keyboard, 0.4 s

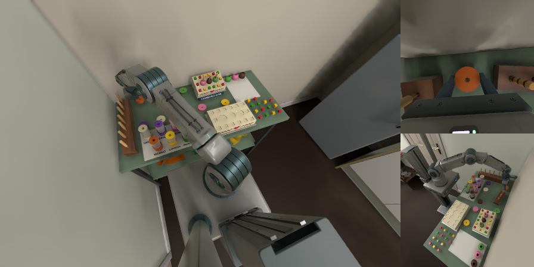R -415 695 652, -8 96 26, 95 -1 33, 57. Base. Camera 734, 0 88 48, 100 0 0

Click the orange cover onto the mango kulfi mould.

> d31 r53 s61 k2 l1 x10
